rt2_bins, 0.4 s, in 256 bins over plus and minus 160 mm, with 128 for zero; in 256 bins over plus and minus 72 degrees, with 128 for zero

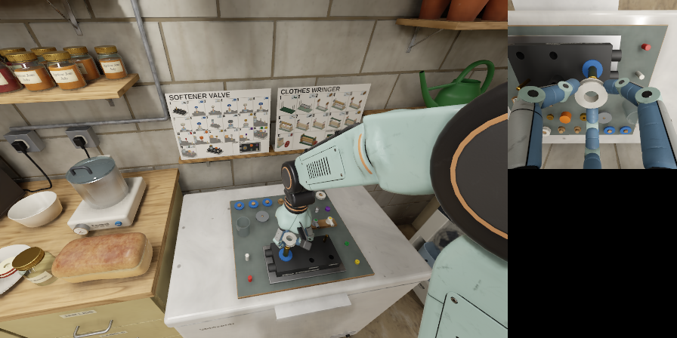R 372 43 164, 0 0 -100, 50 87 0, 36, tips 0 -27 146, 21 12 146, -23 13 146. Base. Camera 56 197 704, 77 -12 -63, -15 -99 0

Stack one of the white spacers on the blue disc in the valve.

0 128 130 108 128 128 128 217 128 129 128 129 128 129 128 128 128 128 128 128
